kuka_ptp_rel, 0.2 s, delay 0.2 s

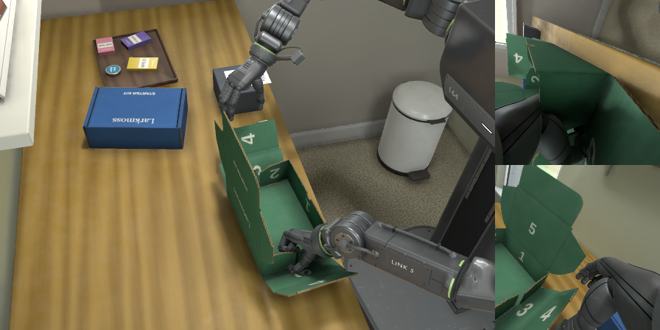R joints 100 65 -103 112 71 -42 45, 553 -219 171, 8 21 -97, 96 23 13, 69, tips 12 -2 104, 18 80 106, 4 80 105, -10 80 102, -24 81 89. L joints 69 41 -91 97 58 -37 -38, 570 95 7, 58 14 -80, -1 99 17, 0, tips 11 -27 92, 17 -38 87, 5 -38 53, -9 -37 47, -18 -35 43. Torso joints 706. Base. Camera 857 609 958, -24 -63 -74, -94 34 1

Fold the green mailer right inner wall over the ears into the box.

R: PTP_REL {A1 -2.84, A2 1.06, A3 -1.50, A4 -0.39, A5 -7.38, A6 4.34, A7 9.66}
R: GRIP(69.0)
L: PTP_REL {A1 -0.03, A2 -0.02, A3 -0.01, A4 -0.05, A5 0.00, A6 0.04, A7 -0.02}
